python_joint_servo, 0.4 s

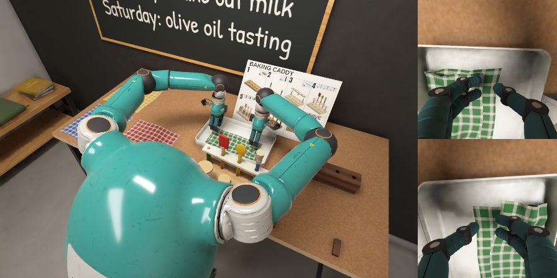R joints 101 44 -76 79 89 -84 -125, 567 -96 42, -1 0 -100, -100 -4 1, 24, tips 0 -21 145, 12 21 146, -12 20 146. L joints 101 44 -77 80 -91 84 59, 565 101 41, -1 0 -100, 100 3 -1, 17, tips 0 18 145, 12 -17 146, -12 -16 146. Torso joints 420. Base. Camera -202 -295 828, 61 35 -71, 50 -87 0
right.servo_j([1.770, 0.764, -1.329, 1.379, 1.554, -1.472, -2.187])
right.gripper.move(0.024)
right.move_thumb(0.000, -0.021, 0.145)
right.move_index(0.012, 0.021, 0.146)
right.move_middle(-0.012, 0.020, 0.146)
left.servo_j([1.770, 0.776, -1.338, 1.389, -1.582, 1.469, 1.026])
left.gripper.move(0.017)
left.move_thumb(0.000, 0.018, 0.145)
left.move_index(0.012, -0.017, 0.146)
left.move_middle(-0.012, -0.016, 0.146)
torso.move(0.420)
base.move(0.000, 0.000, 0.000)

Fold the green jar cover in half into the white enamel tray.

right.servo_j([1.763, 0.758, -1.329, 1.367, 1.555, -1.470, -2.195])
right.gripper.move(0.025)
right.move_thumb(0.000, -0.022, 0.145)
right.move_index(0.012, 0.021, 0.147)
right.move_middle(-0.012, 0.021, 0.146)
left.servo_j([1.765, 0.769, -1.340, 1.377, -1.580, 1.470, 1.018])
left.gripper.move(0.018)
left.move_thumb(0.000, 0.018, 0.146)
